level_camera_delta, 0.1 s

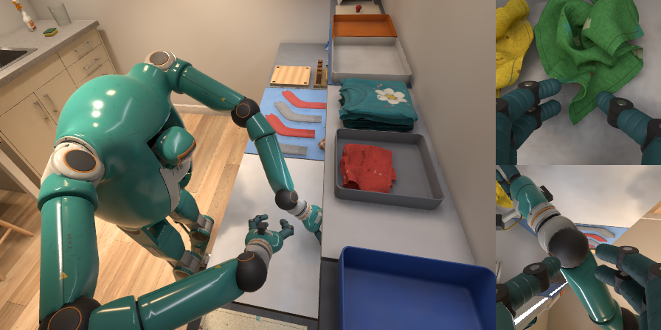R 23 654 418, 25 53 81, -97 14 21, 32, tips 0 -25 146, 12 24 146, -12 23 146. L 234 854 489, 70 70 -15, -34 14 -93, 32, tips 0 25 146, 12 -24 146, -12 -24 147. Base. Camera 877, -5 71 70, 100 7 0

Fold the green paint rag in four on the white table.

R500500500500500500501t500500499i500500500m500500500 L500501500500500500499t500500500i500499500m500500500 B500500500
